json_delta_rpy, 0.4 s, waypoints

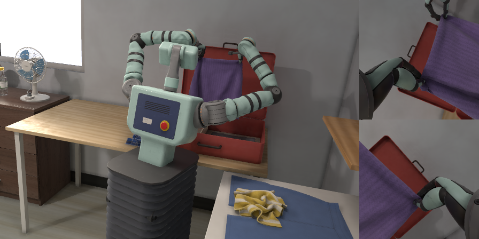R 562 -141 508, 46 20 -86, 79 35 51, 0, tips 11 36 102, 14 49 104, 3 49 104. L 475 65 508, 46 20 -86, -88 23 -41, 0, tips 14 -38 102, 14 -50 105, 4 -46 103. Base. Camera -1223 -791 748, 83 47 -31, 51 -86 8

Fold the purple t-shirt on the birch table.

{"right": {"position": {"x": 38.7, "y": -15.8, "z": -0.6}, "rotation": {"roll": 0.1, "pitch": 0.0, "yaw": -0.1}, "thumb": {"thumb_x": 4.9, "thumb_y": 21.2, "thumb_z": -11.3}, "index": {"index_x": 2.5, "index_y": -17.6, "index_z": -7.8}, "middle": {"middle_x": 0.6, "middle_y": -8.0, "middle_z": -4.0}}, "left": {"position": {"x": 37.4, "y": -16.3, "z": -0.2}, "thumb": {"thumb_x": 1.8, "thumb_y": -19.2, "thumb_z": -10.3}, "index": {"index_x": 2.9, "index_y": 19.0, "index_z": -8.3}, "middle": {"middle_x": 0.3, "middle_y": 5.2, "middle_z": -2.7}}}
